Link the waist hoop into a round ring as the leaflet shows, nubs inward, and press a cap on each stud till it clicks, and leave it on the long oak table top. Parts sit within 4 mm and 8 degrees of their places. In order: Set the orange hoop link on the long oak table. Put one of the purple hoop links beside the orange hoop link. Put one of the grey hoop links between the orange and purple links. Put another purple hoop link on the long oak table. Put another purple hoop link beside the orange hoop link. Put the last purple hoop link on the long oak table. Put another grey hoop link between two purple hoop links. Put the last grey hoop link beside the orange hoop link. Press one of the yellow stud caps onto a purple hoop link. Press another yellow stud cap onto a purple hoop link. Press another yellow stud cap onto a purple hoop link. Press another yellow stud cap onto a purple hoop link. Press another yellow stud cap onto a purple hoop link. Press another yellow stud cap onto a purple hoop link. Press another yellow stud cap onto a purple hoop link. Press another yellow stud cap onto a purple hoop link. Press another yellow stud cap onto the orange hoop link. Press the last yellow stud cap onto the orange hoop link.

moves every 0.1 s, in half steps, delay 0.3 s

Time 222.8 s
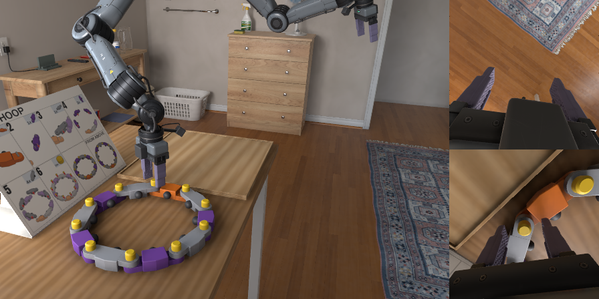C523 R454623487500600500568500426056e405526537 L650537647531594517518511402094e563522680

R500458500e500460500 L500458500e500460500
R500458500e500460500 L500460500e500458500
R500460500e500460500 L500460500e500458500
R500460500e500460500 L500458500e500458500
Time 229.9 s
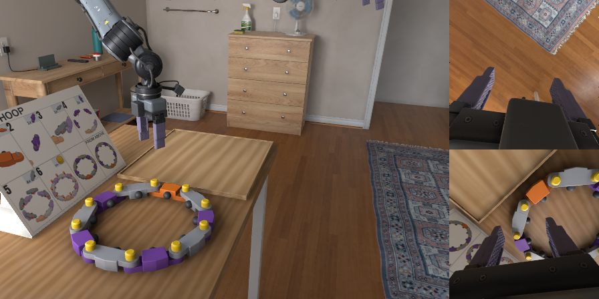C523 R454594487500600500568500427068e405498537 L650509647531594517519511402094e562494680

hold
hold
hold
hold
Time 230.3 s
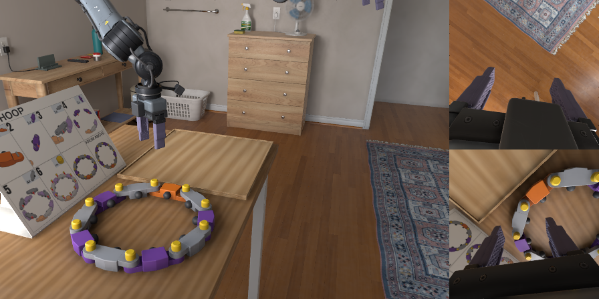C523 R454595487500600500568500427068e405498536 L650509647531594517519511402094e562494680

hold
hold
hold
hold
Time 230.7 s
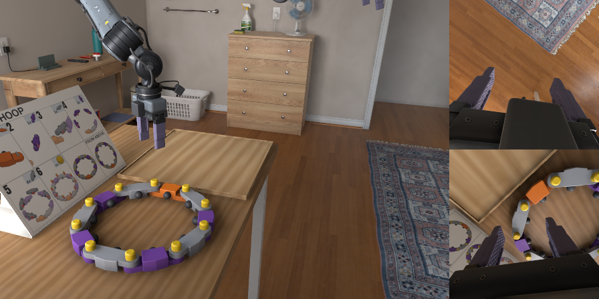C523 R454595487500600500568500427068e405498536 L650509647531594517519511402094e562494680

done
